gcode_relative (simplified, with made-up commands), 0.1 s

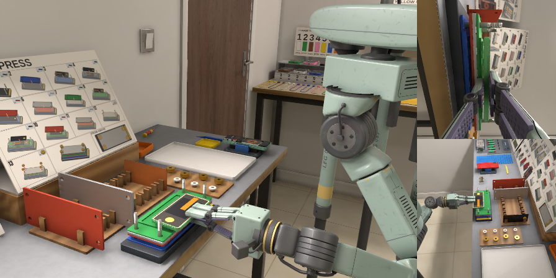R 633 -43 902, 49 -87 1, 0 1 100, 7. Base. Camera 1034 572 1306, -54 -78 -31, -83 56 3

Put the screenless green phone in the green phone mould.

G91 G1 X0.0 Y0.0 Z-1.4 A0.0 B0.0 C0.0 S0.3
